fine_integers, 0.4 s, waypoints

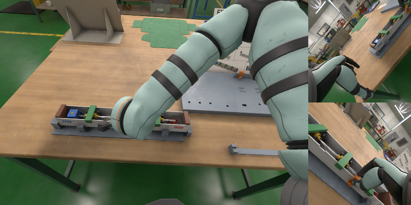R 408 -79 48, 2 -2 -100, 92 -39 2, 0, tips 14 30 104, 14 47 105, 5 38 53. L 422 339 132, 0 0 -100, -91 42 0, 48, tips 13 2 104, 12 -80 105, 5 -36 62. Base. Head -18 42. Camera 146 -24 463, 60 -23 -76, -30 -95 5
40757,-7909,4803,26023,17139,22,21,1419,2963,10376,1430,4723,10527,528,3767,5281,42238,33851,13174,16850,-26499,-46,4779,1266,207,10398,1236,-8027,10475,524,-3637,6184,0,0,0,-3128,7293

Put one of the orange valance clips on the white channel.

40722,-7913,4988,26029,17135,15,477,1436,2642,10393,1416,5067,10533,528,3772,5278,42292,33860,13165,16852,-26496,-63,4735,1271,217,10396,1264,-8029,10407,525,-3630,6116,11,13,1,-3126,7293
